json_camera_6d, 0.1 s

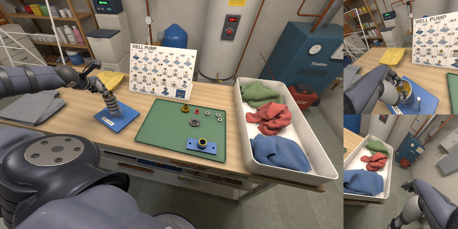R 537 133 301, 0 68 73, 59 -59 55, 96, tips 15 -12 123, 21 106 124, 4 106 125, -13 107 122, -28 104 102. L -315 -102 663, 34 51 79, 43 66 -62, 7, tips 16 -31 124, 15 -61 125, 7 -45 63, -10 -43 55, -22 -42 51. Base. Head 36 47. Camera 585, 0 -68 -73
{"right": {"position": [0.537, 0.133, 0.301], "rotation": [-0.810, -0.430, 0.398, 0.586, -0.593, 0.552], "gripper": 0.096, "thumb": [0.015, -0.012, 0.123], "index": [0.021, 0.106, 0.124], "middle": [0.004, 0.106, 0.125], "ring": [-0.013, 0.107, 0.122], "little": [-0.028, 0.104, 0.102]}, "left": {"position": [-0.315, -0.102, 0.663], "rotation": [0.837, -0.548, -0.004, 0.429, 0.660, -0.617], "gripper": 0.007, "thumb": [0.016, -0.031, 0.124], "index": [0.015, -0.061, 0.125], "middle": [0.007, -0.045, 0.063], "ring": [-0.010, -0.043, 0.055], "little": [-0.022, -0.042, 0.051]}, "base": [0.000, 0.000, 0.000], "head": [0.627, 0.822]}

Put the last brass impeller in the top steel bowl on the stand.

{"right": {"position": [0.537, 0.134, 0.301], "rotation": [-0.810, -0.430, 0.398, 0.586, -0.592, 0.552], "gripper": 0.096, "thumb": [0.015, -0.012, 0.123], "index": [0.021, 0.106, 0.124], "middle": [0.004, 0.106, 0.125], "ring": [-0.013, 0.107, 0.122], "little": [-0.028, 0.104, 0.102]}, "left": {"position": [-0.315, -0.102, 0.662], "rotation": [0.837, -0.547, -0.003, 0.429, 0.659, -0.618], "gripper": 0.000, "thumb": [0.016, -0.034, 0.123], "index": [0.015, -0.057, 0.124], "middle": [0.007, -0.045, 0.063], "ring": [-0.010, -0.044, 0.055], "little": [-0.022, -0.042, 0.051]}, "base": [0.000, 0.000, 0.000], "head": [0.626, 0.822]}
